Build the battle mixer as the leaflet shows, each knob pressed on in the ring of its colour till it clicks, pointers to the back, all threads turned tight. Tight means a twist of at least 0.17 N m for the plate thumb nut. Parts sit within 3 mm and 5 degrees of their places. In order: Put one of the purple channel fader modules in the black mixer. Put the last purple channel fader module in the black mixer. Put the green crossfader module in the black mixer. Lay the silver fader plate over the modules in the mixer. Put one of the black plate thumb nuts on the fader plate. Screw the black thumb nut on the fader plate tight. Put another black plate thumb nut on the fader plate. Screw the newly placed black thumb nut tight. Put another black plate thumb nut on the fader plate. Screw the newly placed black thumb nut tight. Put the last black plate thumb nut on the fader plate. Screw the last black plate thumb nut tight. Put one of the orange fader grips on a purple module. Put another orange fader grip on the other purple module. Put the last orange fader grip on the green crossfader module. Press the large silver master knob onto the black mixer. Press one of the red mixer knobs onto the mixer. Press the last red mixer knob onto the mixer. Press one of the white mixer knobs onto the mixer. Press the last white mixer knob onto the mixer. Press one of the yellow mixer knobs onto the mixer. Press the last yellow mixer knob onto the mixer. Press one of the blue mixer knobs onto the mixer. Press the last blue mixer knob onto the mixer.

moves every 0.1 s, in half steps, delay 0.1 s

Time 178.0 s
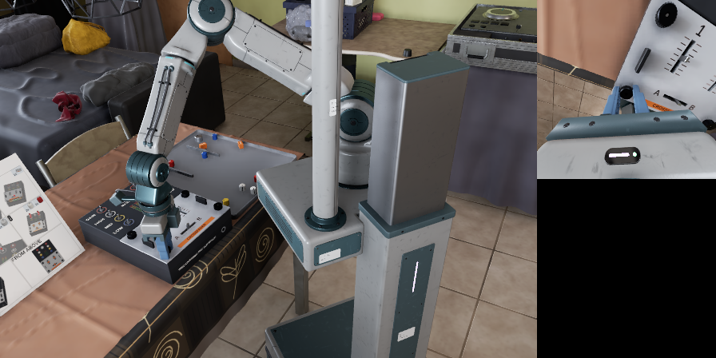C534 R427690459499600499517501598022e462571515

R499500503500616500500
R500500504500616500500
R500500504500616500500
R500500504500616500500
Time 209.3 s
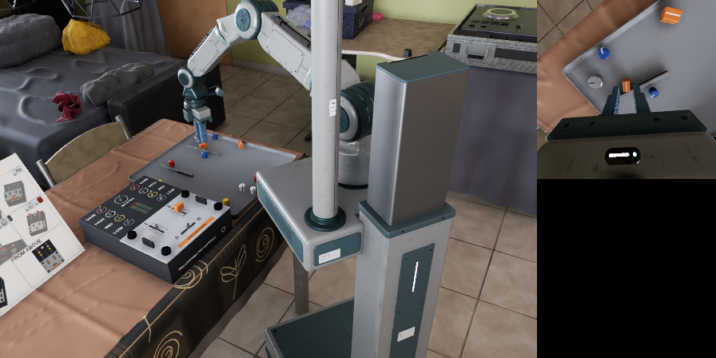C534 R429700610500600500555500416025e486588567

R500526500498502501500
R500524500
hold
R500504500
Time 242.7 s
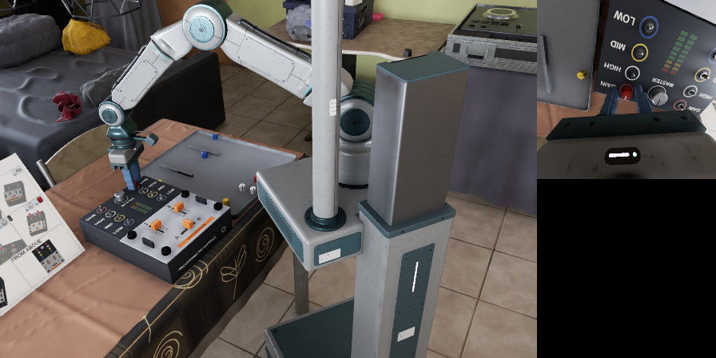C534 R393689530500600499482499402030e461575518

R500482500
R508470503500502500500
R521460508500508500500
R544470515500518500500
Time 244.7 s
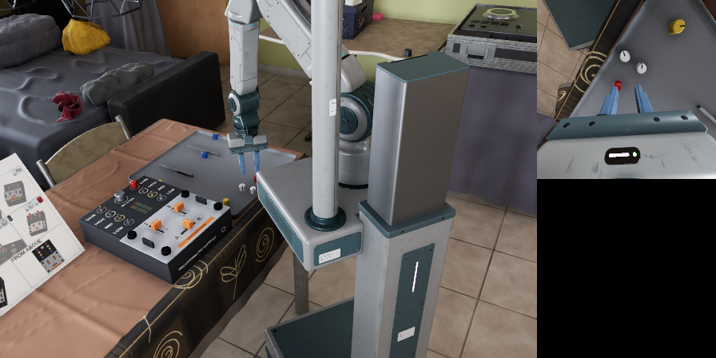C534 R475699555500600499401500484030e489555541

R510502502500504500500
R503500501
hold
hold
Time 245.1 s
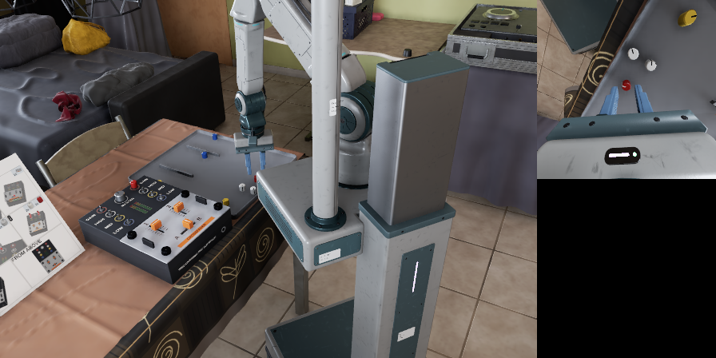C534 R477700556500600499401500487030e490555542

hold
R500514500
R500528500
R501532502
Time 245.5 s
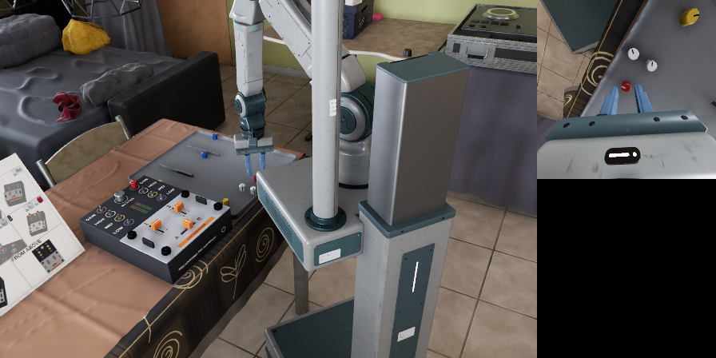C534 R477702556500600499401500487030e489556542

R501530502
R500518500
hold
R500500500
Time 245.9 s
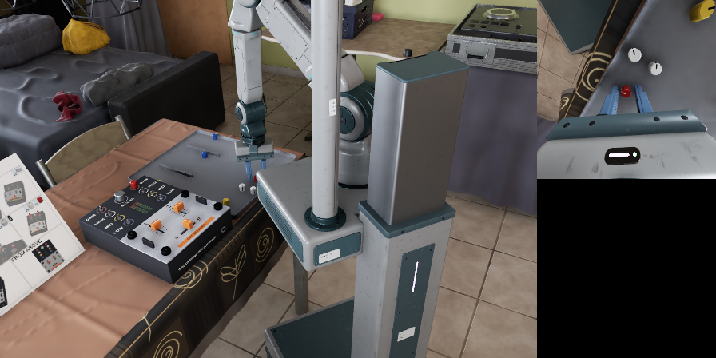C534 R477707556500600499401500487030e487561547

hold
R500500500500498500471
hold
hold
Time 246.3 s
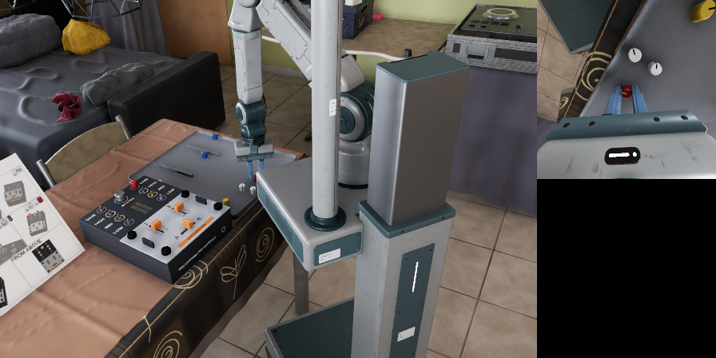C534 R477707556500600499401500486017e487561547

hold
R500498500
R500488500
R494476496500496500500
R474466486500478500500
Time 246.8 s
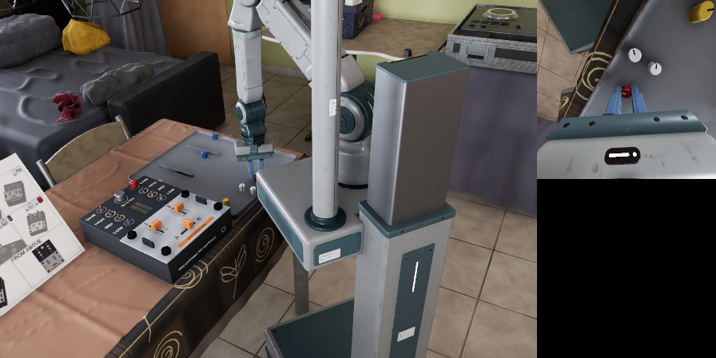C534 R477706556500600499401500486017e487560546

R448462473502458499500
R424462462502440499500
R406466453500428500500
R401466451500422500500
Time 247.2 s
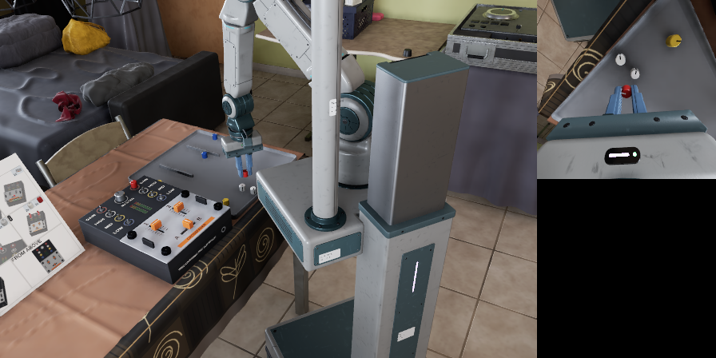C534 R466698551500600500409500458017e485555534

R402466448500420500500
R400466449500420500500
R401468451500420500500
R400472449500420500500
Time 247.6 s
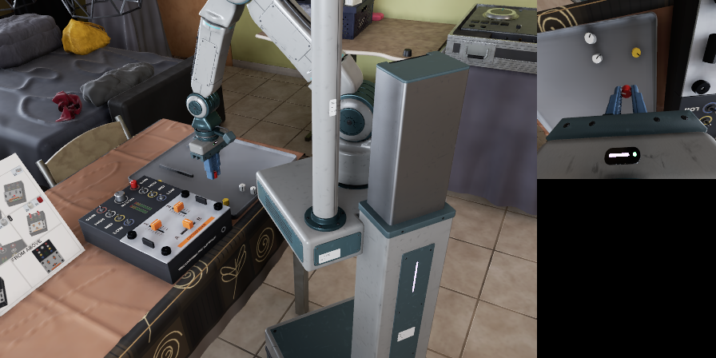C534 R441690539500600500456500410017e480554523

R399474447500420500500e475516483
R397478448500420500500e470524487
R397482448500418500500e469530494
R397484448500418500500
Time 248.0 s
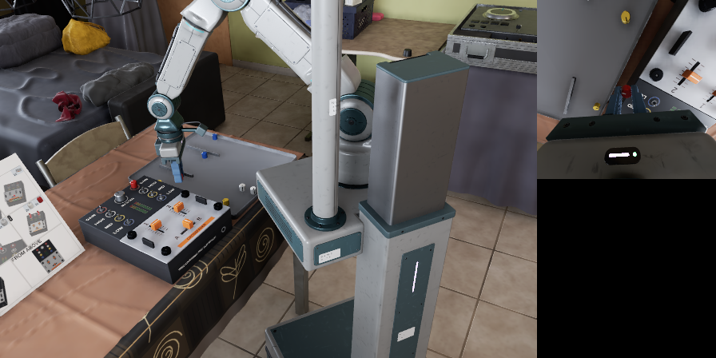C534 R419685527501600500516500401017e474559520

R397482448499418503500
R397482448499418503500
R397484448500420500500
R400484449500422500500
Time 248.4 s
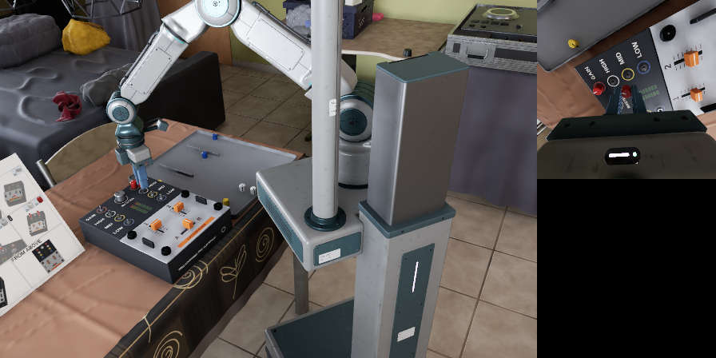C534 R399681517500600500566500425017e467566521

R405486451501424502500
R425498460501438502500
R445512470501456502500
R468522484499476503500
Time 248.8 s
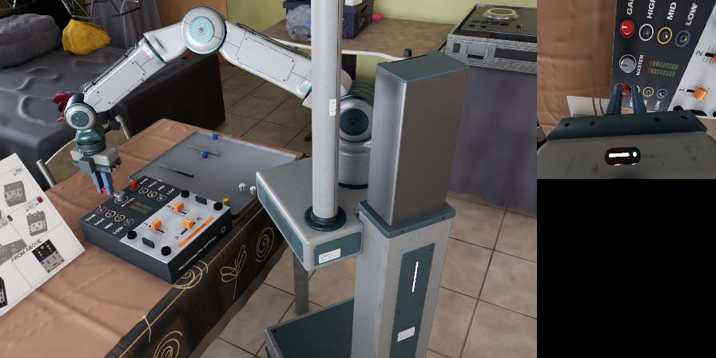C534 R379679507500600501595500470017e457581518

R489524496500490500500
R500516500500498500500
hold
hold
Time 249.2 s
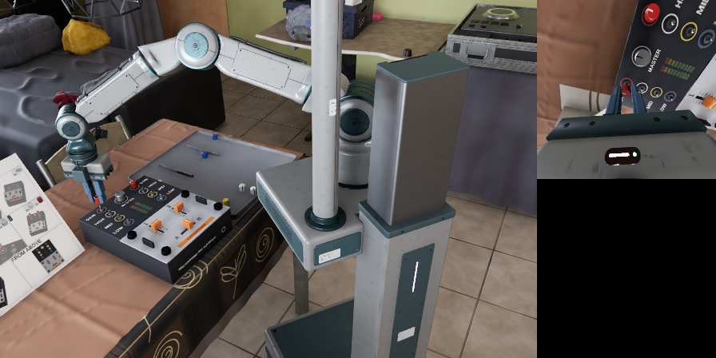C534 R375683505500600500598500481017e454587517

hold
hold
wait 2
R500508500500502500500
R500516500
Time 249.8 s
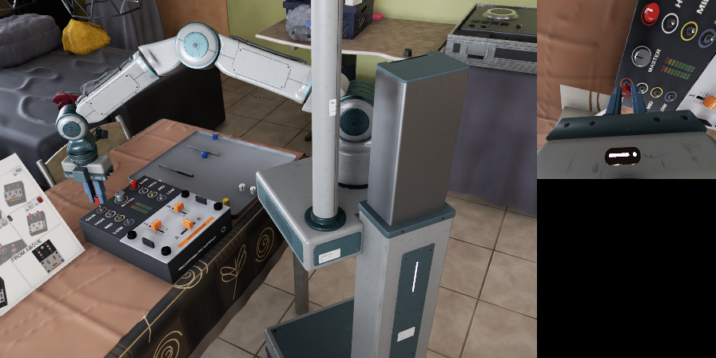C534 R375684505500600500598500481017e454588517

R500520500500502500500
R500518500
R502516499
R501514502
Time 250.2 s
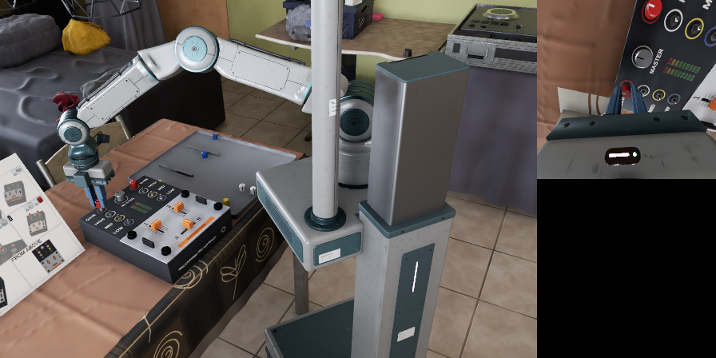C534 R375687505500600500598500479017e453589517

R501508502
hold
hold
R500506500
R500512500
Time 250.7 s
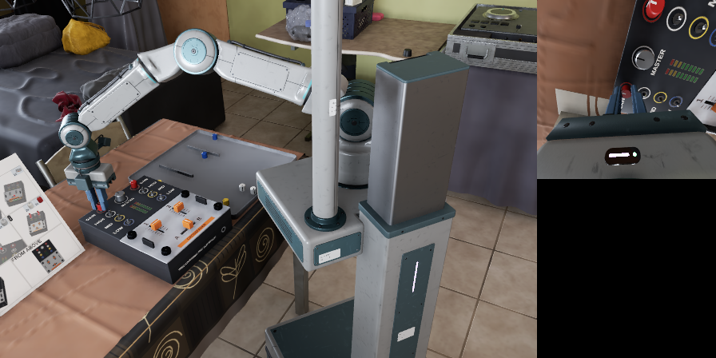C534 R375689505500600500598500479017e453590517

R500518500
R500524500500500500500
hold
hold
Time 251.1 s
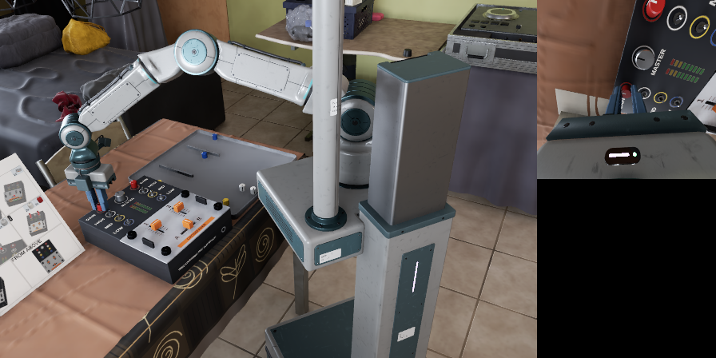C534 R375689505499600500598501479017e453591517

R501514502
R501506502
R501500502
R501494502
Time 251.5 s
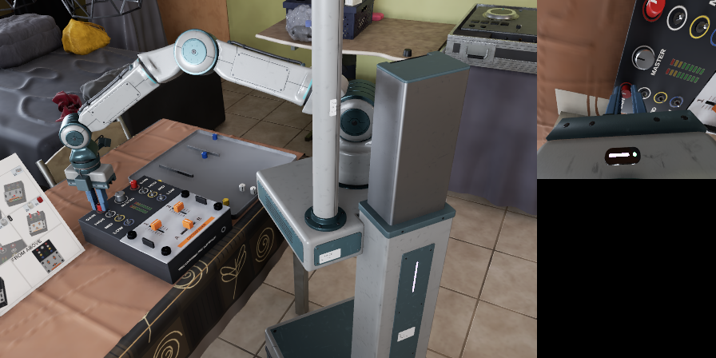C534 R375689505500600500598500479017e453591517

hold
hold
R501494502500500500511
hold
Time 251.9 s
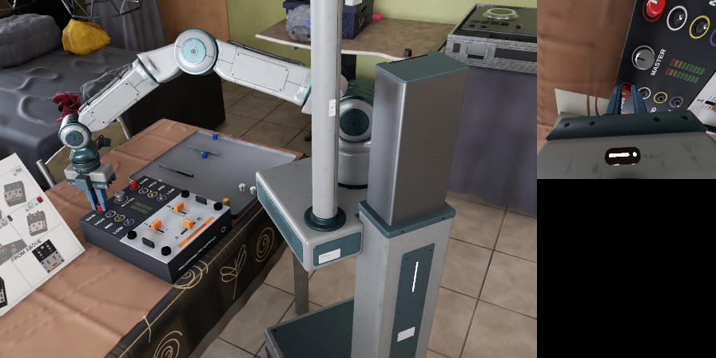C534 R375689505500600500598500479017e453590517

hold
hold
R501492497
R502478499
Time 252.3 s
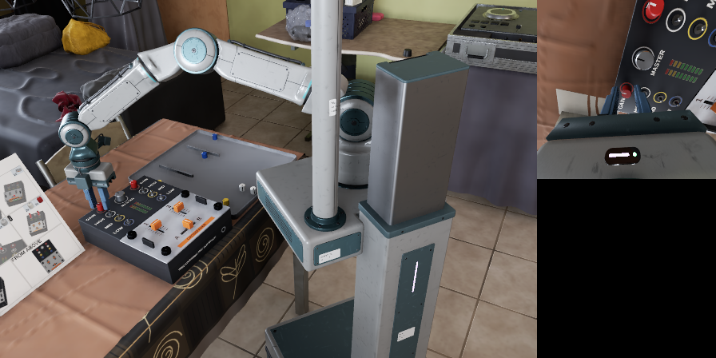C534 R375689505500600500598500479028e453590517

R513468505
R533466514
R559474528500502500500
R587492542
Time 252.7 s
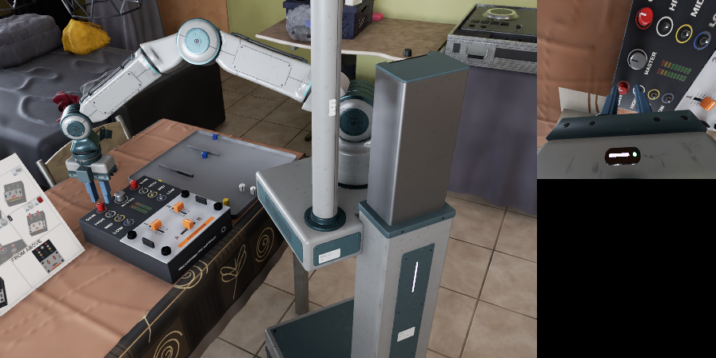C534 R378683507500600500598500479028e456584518

R606508549500504500500
R614512552
R614512552499502498500
R614512552499502498500
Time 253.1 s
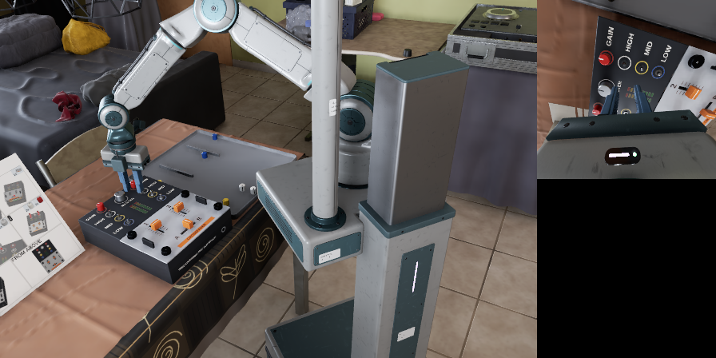C534 R400683516499600501597501477028e468568526

R614512552500504500500
R615512551
R615516549499502498500
R611524551499502498500
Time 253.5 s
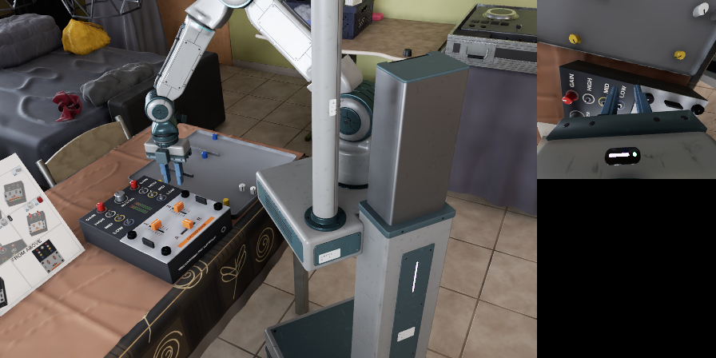C534 R425686527499600500597501475028e480558532

R608532550499504498500
R608538550
R602540546502502499500
R593538539502502499500
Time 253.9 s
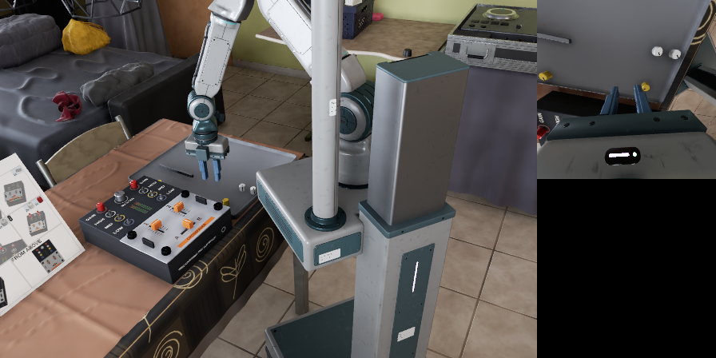C534 R449692538499600500596501473028e488554538

R571532531
R547522522499502498500
R525510513
R511504504
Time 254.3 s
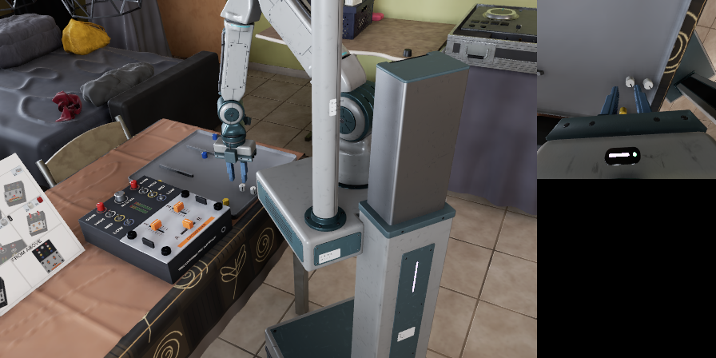C534 R465699545499600500596500472028e489556541

hold
hold
hold
hold
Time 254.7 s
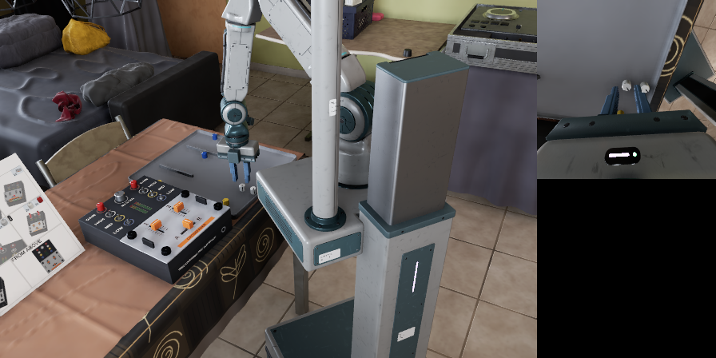C534 R466700545500600500596500472028e489556542

R498512501
R498526501
R498534501
R500530500
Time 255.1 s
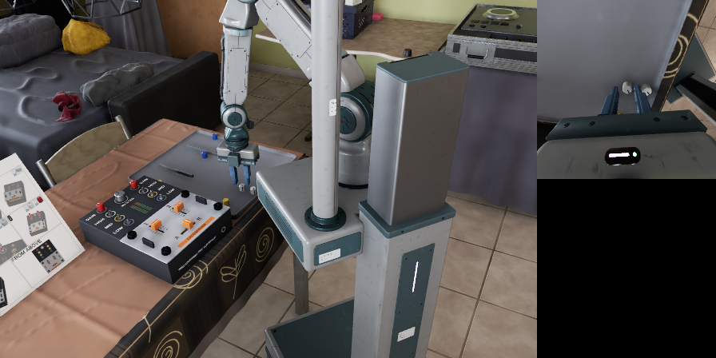C534 R466705545500600500596500472028e485560542

R502518499
hold
hold
hold
R500500500498500501473
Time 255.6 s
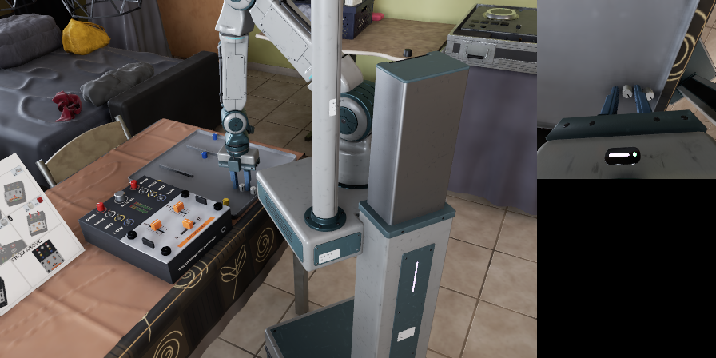C534 R466707545500600500596500472028e482561541

hold
hold
hold
hold
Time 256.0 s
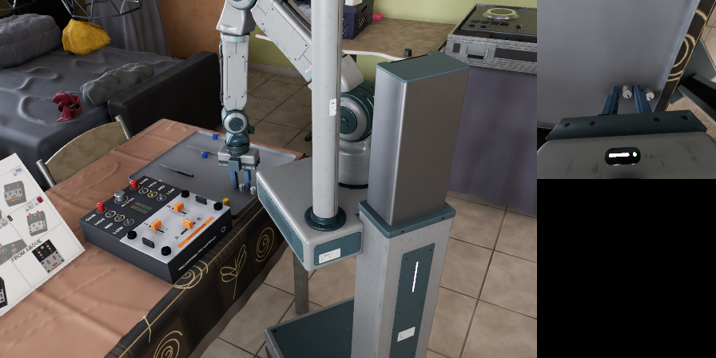C534 R466707545500600499596500472017e483561543

hold
R500494500
R497482499500502500500
R484468494500516500500
